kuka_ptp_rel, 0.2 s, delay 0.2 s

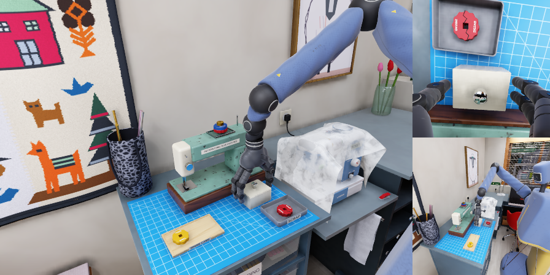R joints 127 10 -122 116 -52 22 99, 621 68 881, 0 0 -100, -8 100 0, 119, tips 0 -72 177, 15 70 178, -15 71 178. Torso joints 538. Camera -26 539 1447, 84 -38 -40, -44 -90 -7

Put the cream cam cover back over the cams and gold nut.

GRIP(109.1)
SET_thumb({thumb_x 0.0, thumb_y 7.2, thumb_z 0.1})
SET_index({index_x 0.0, index_y -4.8, index_z 0.1})
SET_middle({middle_x 0.0, middle_y -5.4, middle_z 0.1})
